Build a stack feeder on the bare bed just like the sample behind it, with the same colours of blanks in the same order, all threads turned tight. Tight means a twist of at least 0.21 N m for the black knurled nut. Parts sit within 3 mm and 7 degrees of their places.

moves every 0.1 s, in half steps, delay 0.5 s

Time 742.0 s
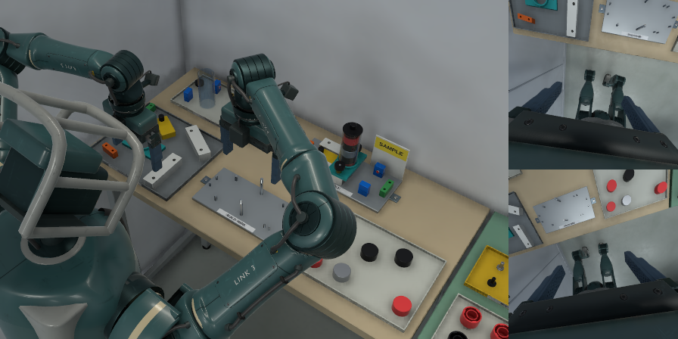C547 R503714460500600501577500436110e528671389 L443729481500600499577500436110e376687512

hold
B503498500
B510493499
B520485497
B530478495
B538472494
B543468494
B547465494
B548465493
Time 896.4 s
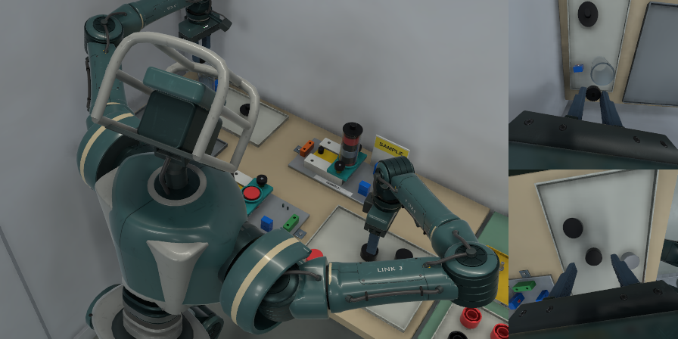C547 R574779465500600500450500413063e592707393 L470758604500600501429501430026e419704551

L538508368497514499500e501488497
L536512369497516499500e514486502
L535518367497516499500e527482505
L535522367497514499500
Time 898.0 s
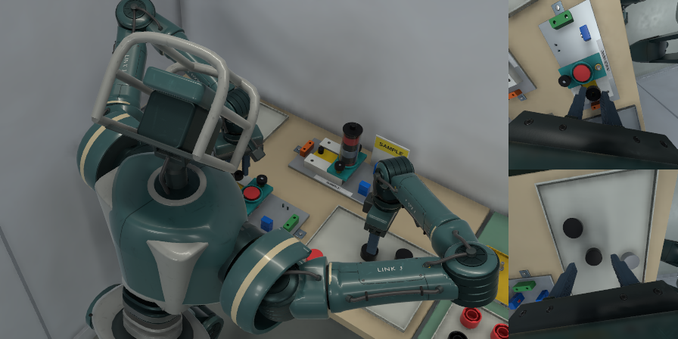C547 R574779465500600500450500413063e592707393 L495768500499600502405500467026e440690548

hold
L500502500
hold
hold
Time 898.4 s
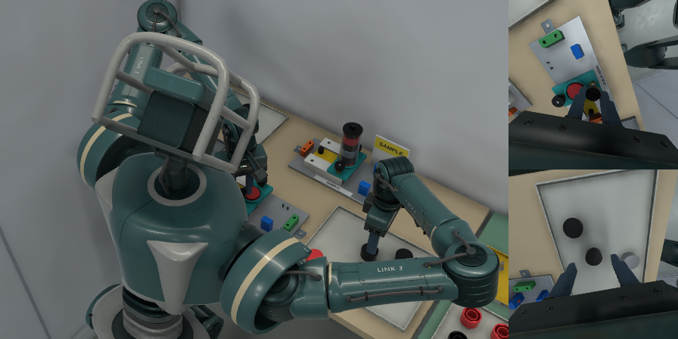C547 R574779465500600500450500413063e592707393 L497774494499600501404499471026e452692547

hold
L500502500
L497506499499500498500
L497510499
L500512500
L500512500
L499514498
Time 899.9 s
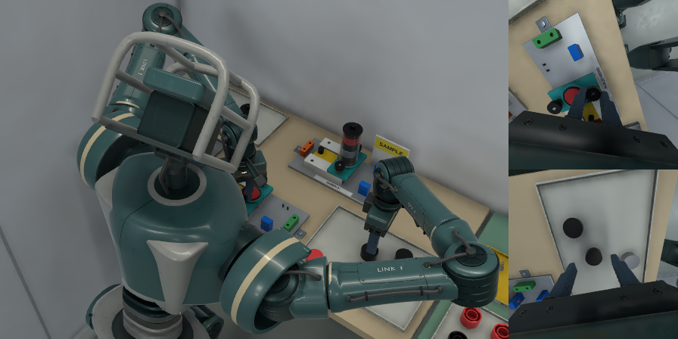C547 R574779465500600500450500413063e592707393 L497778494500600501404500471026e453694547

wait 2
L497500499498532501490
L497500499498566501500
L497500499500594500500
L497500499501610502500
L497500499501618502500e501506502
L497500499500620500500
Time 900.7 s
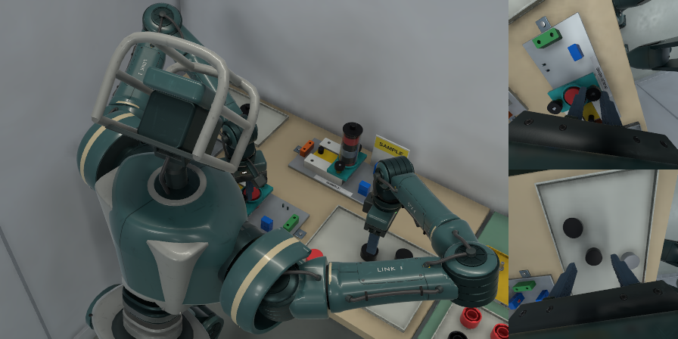C547 R574779465500600500450500413063e592707393 L497778494500600501404500472026e453695548

L497500499500622500500
L497500499501620502500e499506503
L497500499501620502500
L497500499500620500500
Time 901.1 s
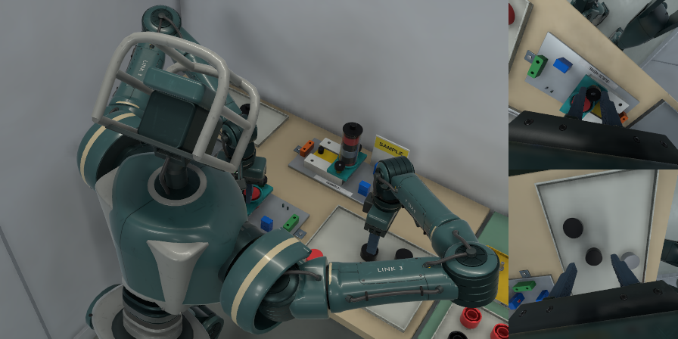C547 R574779465500600500450500413063e592707393 L497778494500600500408500540026e452697548

L497500499502622499500e499506503
L497500499502624499500
L497500499501622502500
L497500499501616502500e503504501
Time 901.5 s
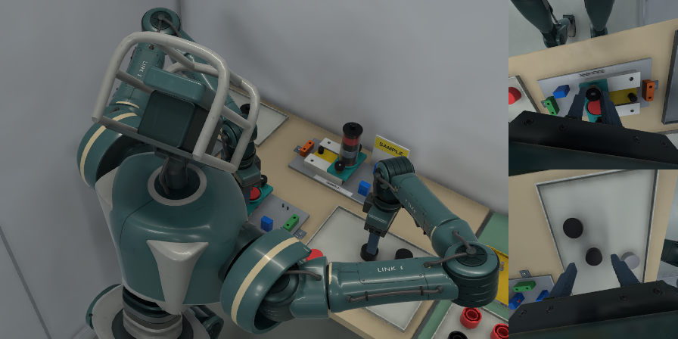C547 R574779465500600500450500413063e592707393 L497779494500600499470501595026e452699549

L497500499500588500500
L497500499500560500500
L497500499500544500500
L497500499500542500500
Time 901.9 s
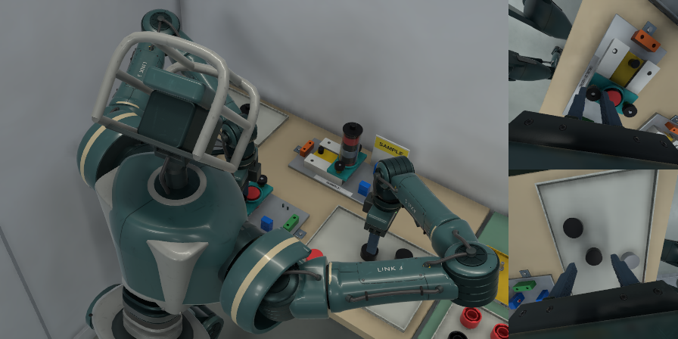C547 R574778465500600500450500413063e592707393 L497779494500600499543501590026e452700550

L497500499500542500500
L499500498500546500500
L499500498500572500500
L499500498500602500500e502500499
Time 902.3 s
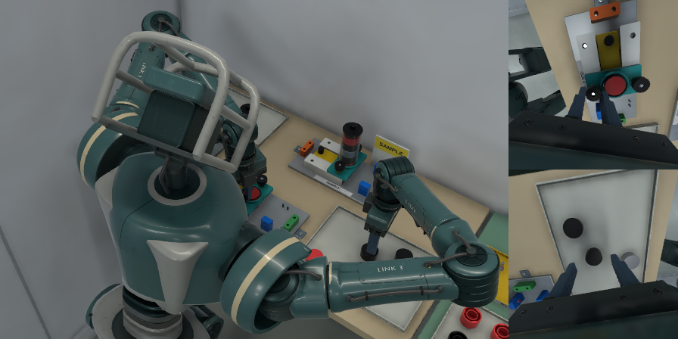C547 R574779465500600500450500413063e592707393 L497779494500600499588501547026e452701550

L497500499500618500500
L499500498500614500500
L499500498500590500500
L499500498500560500500
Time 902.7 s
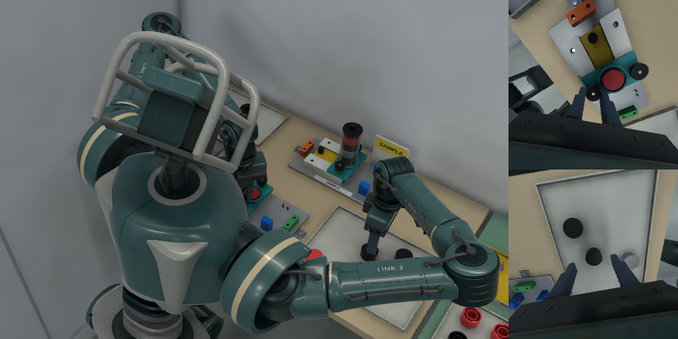C547 R574779465500600500450500413063e592707393 L497779494499600499598501518026e452702550

L499500498500544500500e500498500
L499500498500540500500
L499500498500540500500
L499500498500546500500
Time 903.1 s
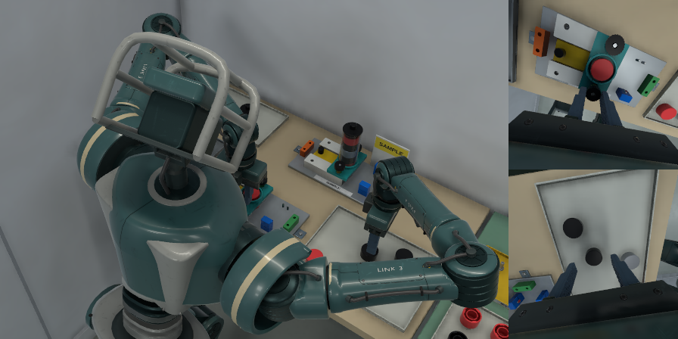C547 R574779465500600500450500413063e592707393 L497779494499600499584501445026e452703550

L499500498500572500500
L499500498500602500500e497502504
L499500498500618500500
L499500498500618500500
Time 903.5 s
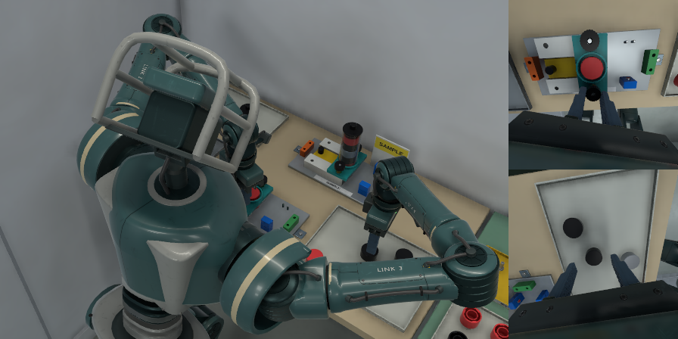C547 R574779465500600500450500413063e592707393 L497779494499600500558500419026e452703550

L499500498500602500500e500502500
L497500499500584500500
L497500499500550500500
hold
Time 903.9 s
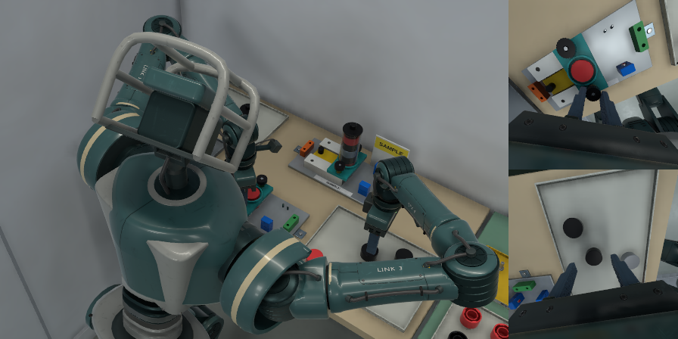C547 R574779465500600500450500413063e592707393 L497779494499600500512500401026e452704550

hold
hold
L500500500
hold
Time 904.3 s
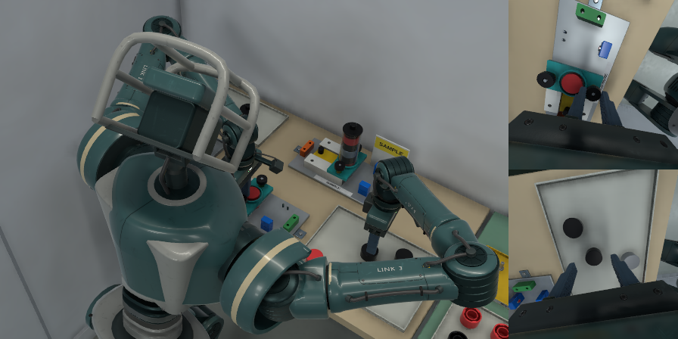C547 R574779465500600500450500413063e592707393 L497779494500600500442500418026e452705551

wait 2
L497500499500470500510
L497500499500436500500
L497500499500404500500e503494496
L500500500500390500500
L500500500500382500500
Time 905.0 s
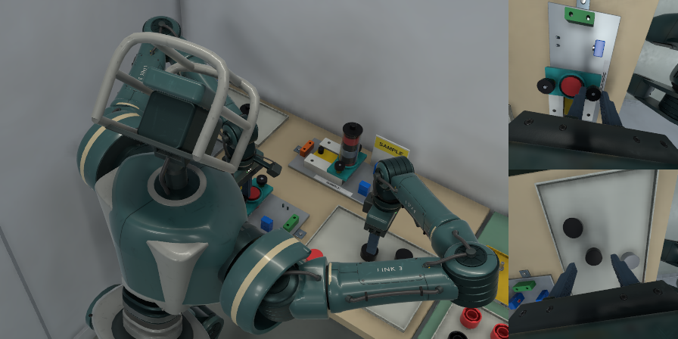C547 R574779465500600500450500413063e592707393 L497779494500600500436500423026e452705551

L500500500498378501500e499494498
L500500500498380501500
L502500499500380500500
L500500500500380500500e501494497
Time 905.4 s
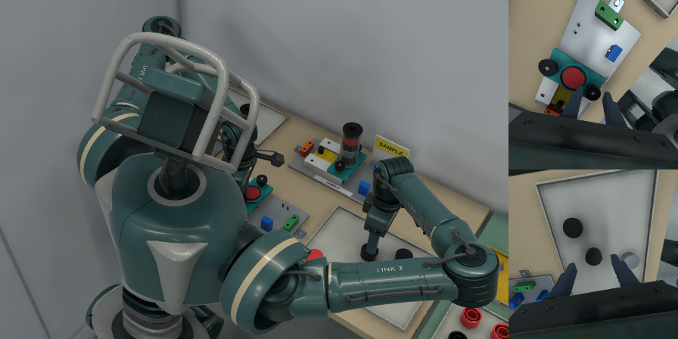C547 R574779465500600500450500413063e592707393 L497779494499600500480500402036e452705551

L500500500500380500500
L500500500500380500500
L500500500500378500500e499492498
L500500500500378500500
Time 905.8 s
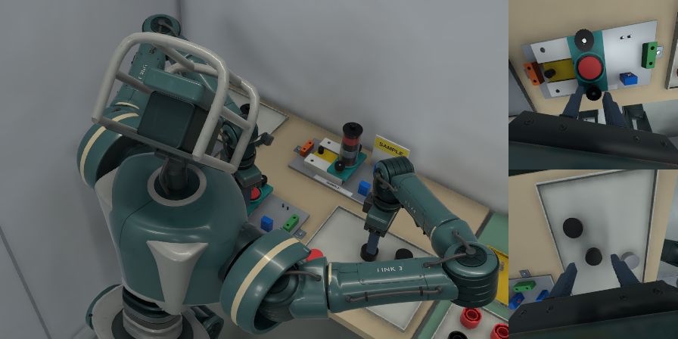C547 R574779465500600500450500413063e592707393 L497779494499600499562500421036e452703550

L500500500500378500500
L500500500500380500500e501492497
L500500500500380500500
L500500500500380500500e501488497
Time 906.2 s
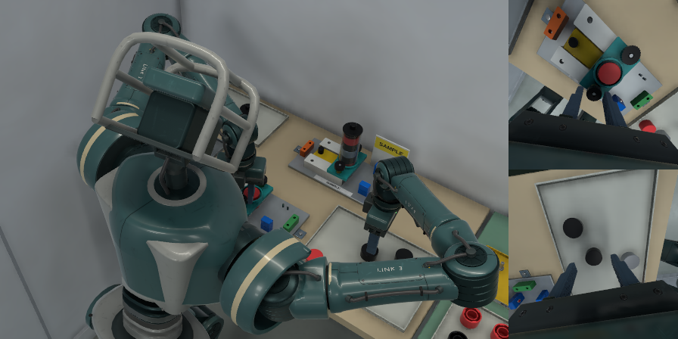C547 R574779465500600500450500413063e592707393 L497779494499600499600501495036e452703550

L500500500500378500500
L500500500500378500500
L500500500500380500500e503492496
L500500500500380500500
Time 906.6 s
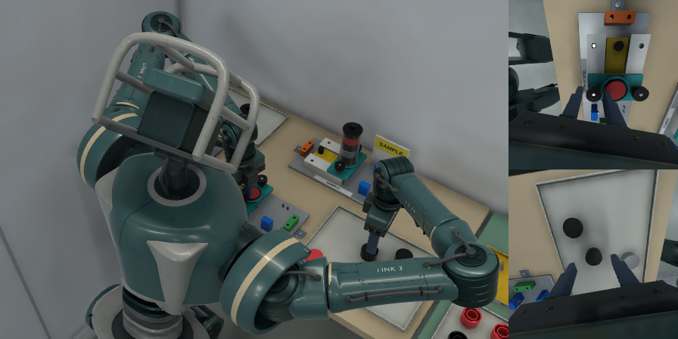C547 R574779465500600500450500413063e592707393 L497779494500600499560501580036e452701550

L500500500500380500500e502488495
L500500500500378500500
L500500500500380500500
L500500500500380500500e505490496
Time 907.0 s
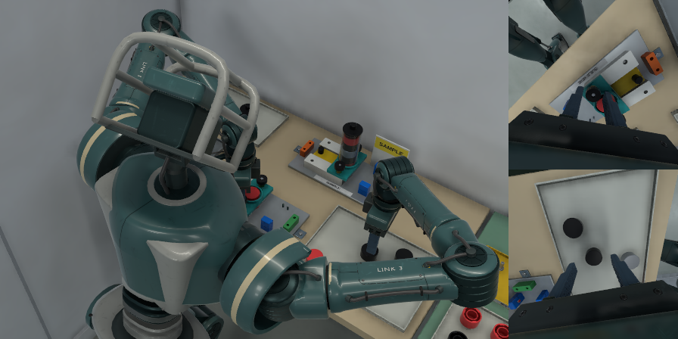C547 R574779465500600500450500413063e592707393 L497779494500600499488501599036e452700549

L500500500500382500500
L500498500500396500500
L500500500500422500481
L500500500500482500500e503494496
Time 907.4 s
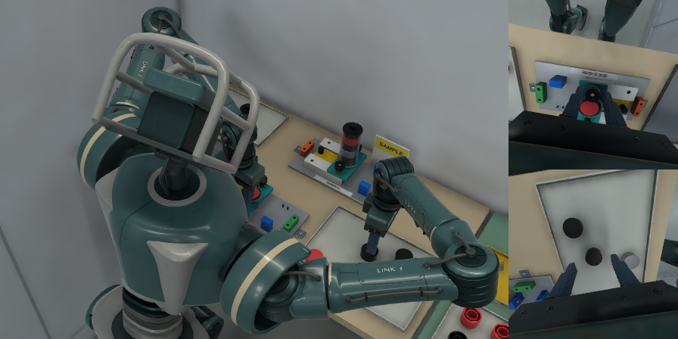C547 R574779465500600500450500413063e592707393 L497779494500600500411500546036e452698548

L500500500500544500500
L497500499500590500500
L497500499500612500500
L497500499501620502500e501508502
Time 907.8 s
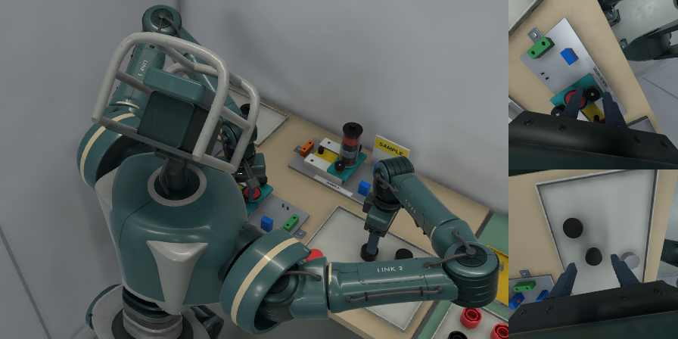C547 R574779465500600500450500413063e592707393 L497779494500600500402500480036e453696548

L497500499501624502500
L497502499500624500500
L497502499500622500500e500506500
L497502499500622500500
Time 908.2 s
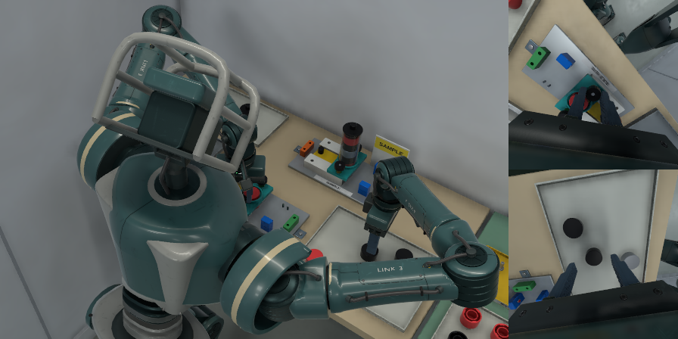C547 R574779465500600500450500413063e592707393 L497779494500600500401500514026e453696548

L497502499500622500500
L497502499500622500500
L497502499502624499500e504506498
L497502499502622499500
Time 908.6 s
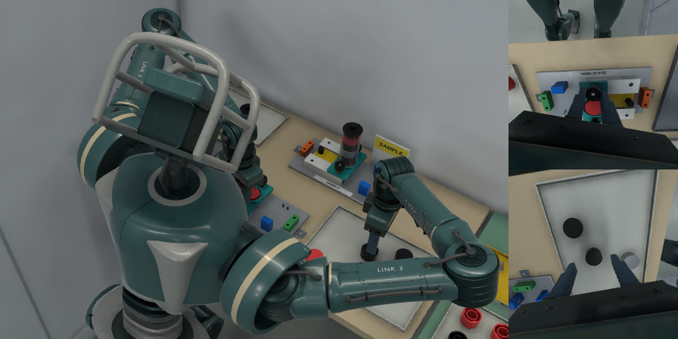C547 R574779465500600500450500413063e592707393 L497779494500600499447501585026e452699549

L497502499503620501500
L497502499501622502500
L497502499500624500500e504506498
L497502499500624500500
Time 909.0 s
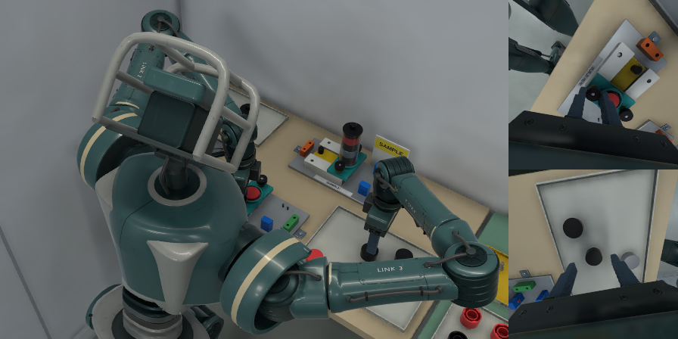C547 R574779465500600500450500413063e592707393 L497779494500600499531501595026e452700550

L497502499500622500500
L497502499500622500500
L497502499500622500500e499506503
L497502499500622500500
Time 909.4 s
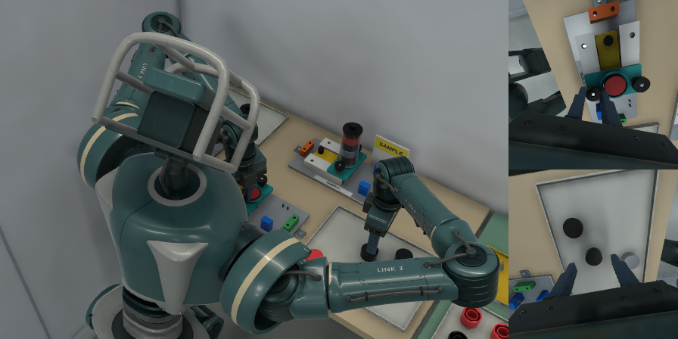C547 R574779465500600500450500413063e592707393 L497779494500600499592501539026e452702550

L497502499500624500500
L497502499500622500500e502504499
L497502499500622500500
L497502499500622500500
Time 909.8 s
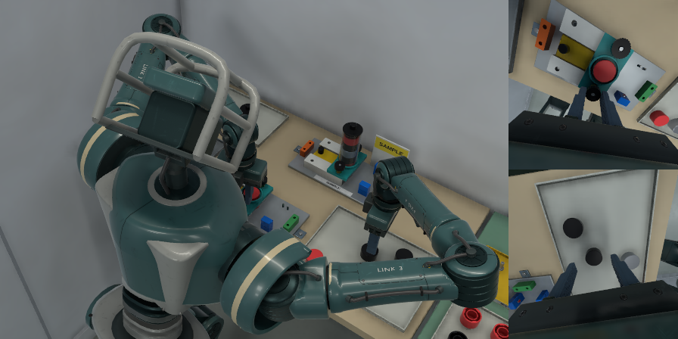C547 R574779465500600500450500413063e592707393 L497779494499600499589500455026e452703550

L497502499500620500500
L497502499500606500500e502500499
L497502499500586500500
L497502499501552502500
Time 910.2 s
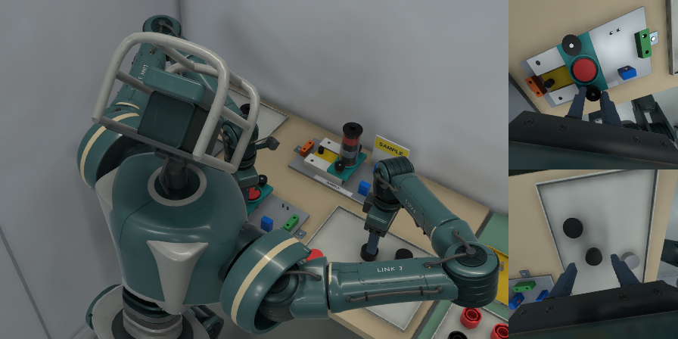C547 R574779465500600500450500413063e592707393 L497779494499600500524500403026e452704551

hold
L497502499500504500500
hold
hold
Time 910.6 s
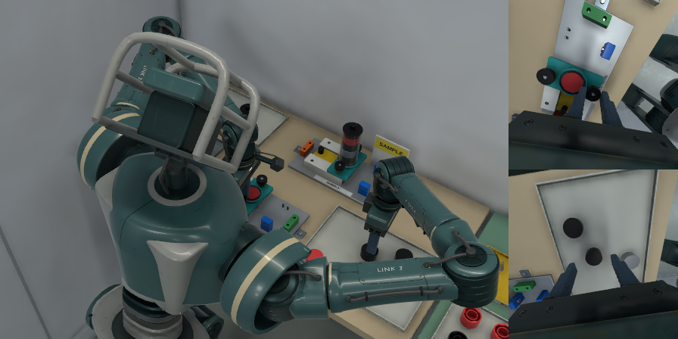C547 R574778465500600500450500413063e592707393 L497779494499600499448499415026e452705551

L500500500
hold
hold
hold
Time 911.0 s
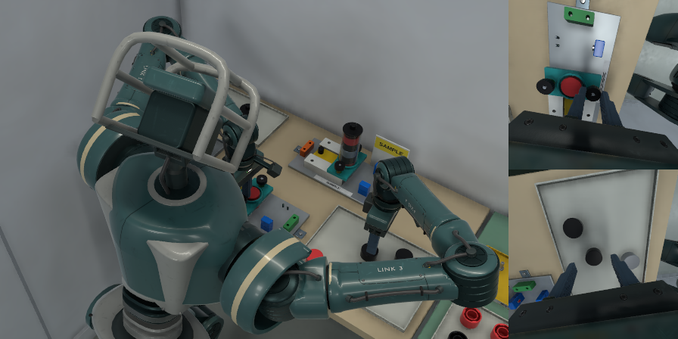C547 R574779465500600500450500413063e592707393 L497779494499600500436499423026e452705551

L497500499500470500510
L497502499500436500500
L497502499500406500500e503494496
L500500500500388500500
L500498500500380500500
L500500500500378500500e500496500
L500500500500378500500
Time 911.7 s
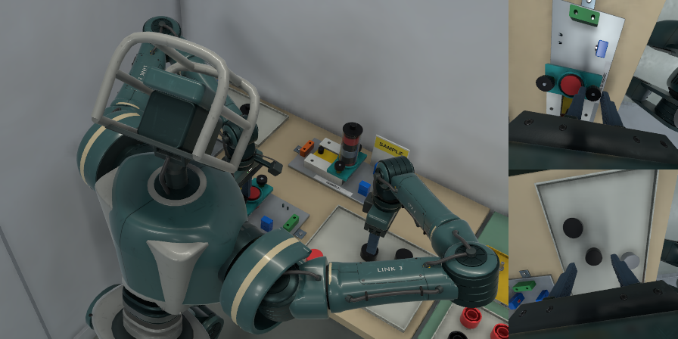C547 R574779465500600500450500413063e592707393 L497779494499600500453499412036e452705551

L502500499498380501500e501492497
L500500500498380501500
L500500500500380500500
L500500500500380500500e499494498
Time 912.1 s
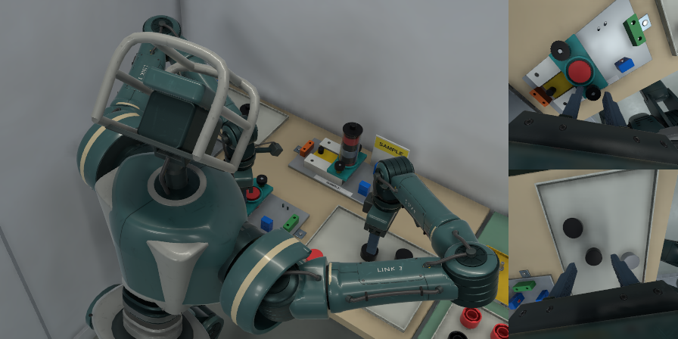C547 R574779465500600500450500413063e592707393 L497779494499600500523500403036e452704551

L500500500500378500500
L500500500500378500500
L500500500500380500500e503490496
L500500500500380500500
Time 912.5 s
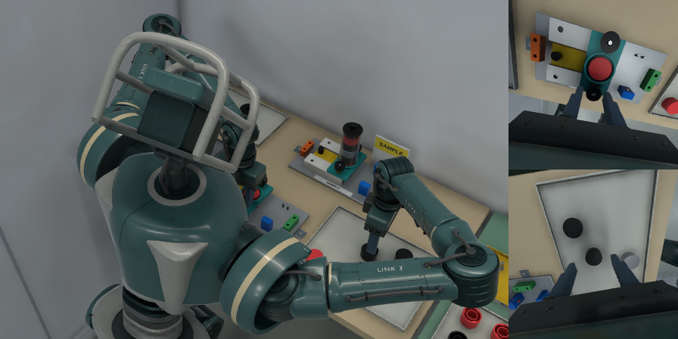C547 R574779465500600500450500413063e592707393 L497779494499600499589501454036e452703550

L500500500500378500500
L500500500500378500500e498496501
L500500500500380500500
L500500500500380500500e503490496
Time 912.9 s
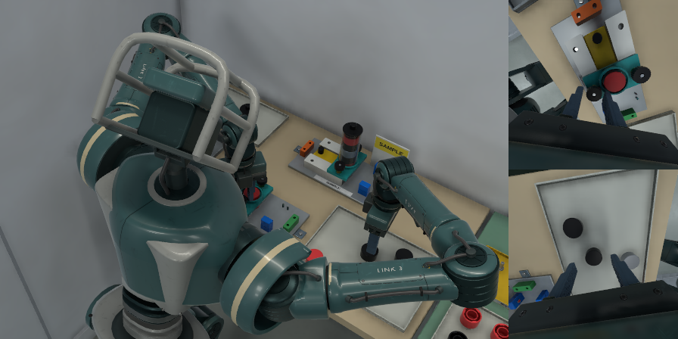C547 R574779465500600500450500413063e592707393 L497779494499600499592501538036e452702550

L500500500500378500500
L500500500500380500500
L500500500500380500500e503492496
L500500500500380500500
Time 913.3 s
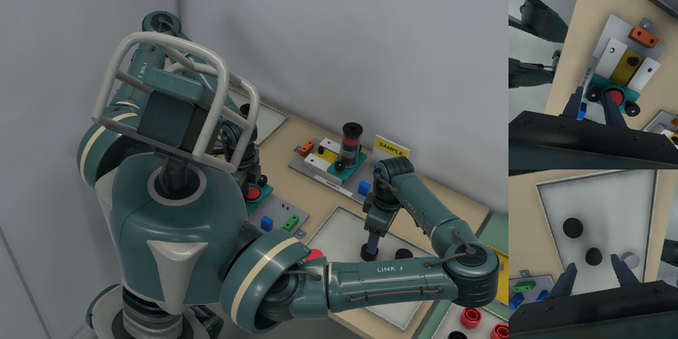C547 R574779465500600500450500413063e592707393 L497779494500600499520501598036e452701550

L500500500500378500500e504488494
L500500500500378500500
L500500500500382500500
L500500500500398500500e503492496
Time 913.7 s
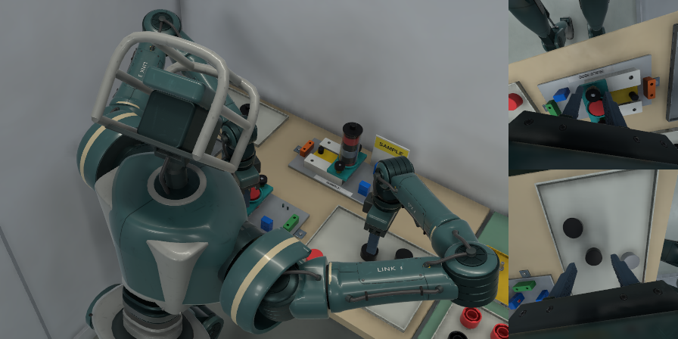C547 R574779465500600500450500413063e592707393 L497779494500600500448500585036e452700549

L500500500500422500481
L500500500500482500500
L500500500500544500500
L497500499500590500500
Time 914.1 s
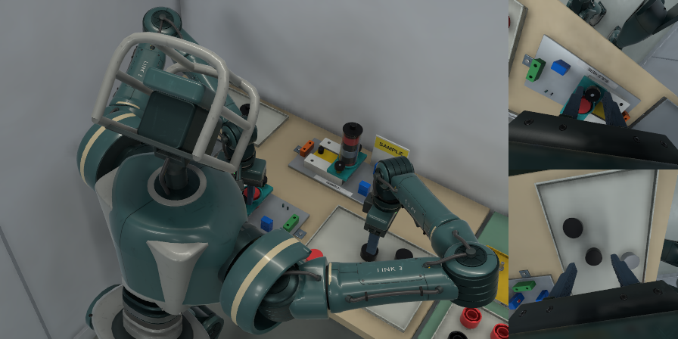C547 R574779465500600500450500413063e592707393 L497779494500600500401500515036e453698548

L497500499500612500500e498502501
L497500499500622500500
L497500499500622500500
L497500499500622500500
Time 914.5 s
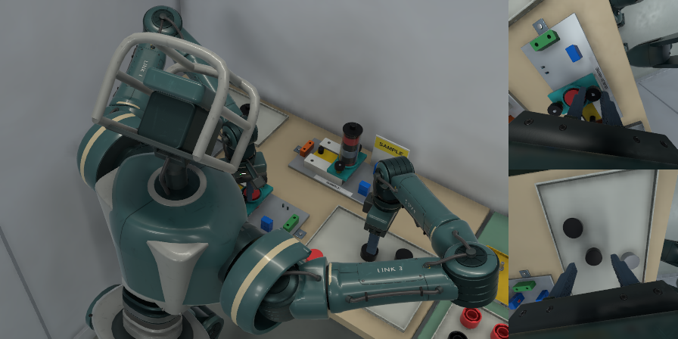C547 R574779465500600500450500413063e592707393 L497779494500600500401500487026e453697548

L497500499500624500500
L497500499501622502500e501504502
L497500499500622500500
L497500499502622499500
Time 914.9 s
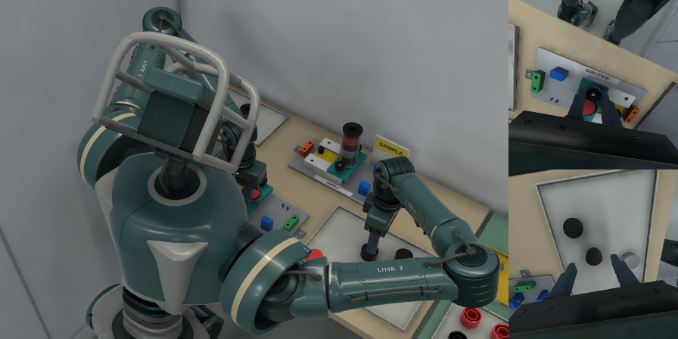C547 R574779465500600500450500413063e592707393 L497779494500600500416500554026e453698549

L497500499502624499500e500504500
L497500499501624502500
L497500499501624502500
L497500499500622500500e502504499
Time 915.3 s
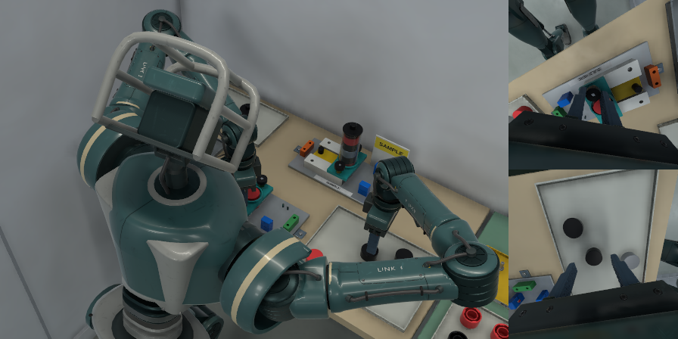C547 R574779465500600500450500413063e592707393 L497779494500600499497501600026e452700550

L497500499500622500500
L497500499500624500500
L497500499500624500500
L497500499500622500500e502502499
